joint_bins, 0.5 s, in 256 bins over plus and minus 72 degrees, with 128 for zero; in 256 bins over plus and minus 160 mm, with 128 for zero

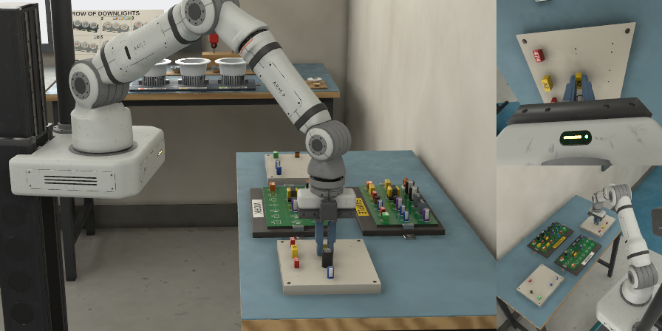R joints 31 56 78 0 46 -129, 613 -330 33, -1 0 -100, 99 16 -1, 10. Torso joints 546. Base. Camera 670 -1866 680, -13 95 -29, 99 13 -1

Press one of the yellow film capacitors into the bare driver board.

126 117 135 128 133 130 1 128 128 128 128
